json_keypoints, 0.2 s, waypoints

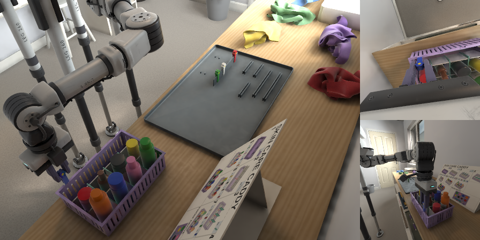R 516 -534 906, 0 -1 -100, 2 100 -1, 21. Base. Camera 1037 -719 1554, -40 56 -73, 84 54 -5
{"arm": {"points": [515.8, -533.3, 1026.1, 515.6, -554.7, 906.2, 516.6, -513.3, 906.0]}, "base": [0.0, 0.0, 0.000]}

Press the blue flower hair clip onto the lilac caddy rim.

{"arm": {"points": [515.8, -533.3, 1023.1, 515.8, -544.1, 903.2, 516.3, -523.9, 903.1]}}
